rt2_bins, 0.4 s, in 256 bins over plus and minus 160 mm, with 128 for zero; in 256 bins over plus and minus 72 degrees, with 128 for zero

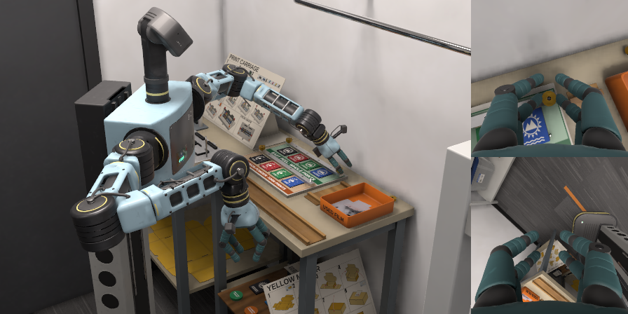R 364 -298 191, 17 0 -98, -98 0 -17, 30, tips 19 -23 131, 19 23 131, -19 23 131, -19 -23 131. L 521 493 41, 53 28 -80, 46 -89 0, 16, tips 19 16 131, 19 -16 131, -19 -17 131, -19 17 131. Base. Camera 636 -1456 1018, -22 87 -44, 97 24 -2

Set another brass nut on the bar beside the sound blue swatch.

0 128 128 128 128 128 128 186 128 128 128 128 128 128 128 128 128 128 128 128 128 129 130 128 128 128 204 128 132 128 128 124 128 128 126 129 128 131 128 128 128 128
